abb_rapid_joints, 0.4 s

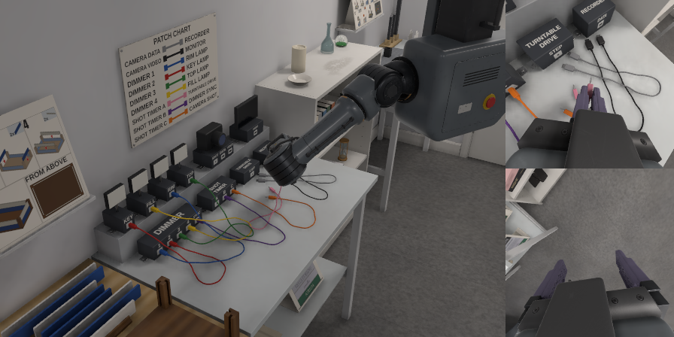R joints 83 69 -102 88 -71 -2 109, 449 -490 176, 0 0 -100, 0 -100 0, 94. L joints -2 60 -30 111 -23 -29 62, 461 298 100, 60 -24 -77, -37 -93 0, 10. Torso joints 537. Base. Camera -1008 1194 1126, 76 -40 -51, -47 -88 0
T_ROB_R: MoveAbsJ [83.1,69.2,-102.4,88.2,-71.1,-1.8,108.9], vmax, fine, tool0;
T_ROB_R: g_MoveTo 94.0;
T_ROB_L: MoveAbsJ [-2.5,59.5,-29.8,110.6,-23.3,-28.7,61.6], vmax, fine, tool0;
T_ROB_L: g_MoveTo 9.9;
Set_torso [537.4];
Set_base [0.0,0.0,0.0];

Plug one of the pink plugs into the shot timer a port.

T_ROB_R: MoveAbsJ [83.0,69.2,-102.4,88.2,-71.1,-1.9,109.0], vmax, fine, tool0;
T_ROB_L: MoveAbsJ [-12.2,65.4,-24.2,113.3,-13.3,-34.0,70.7], vmax, fine, tool0;
T_ROB_L: g_MoveTo 0.0;
Set_base [0.1,0.0,0.0];
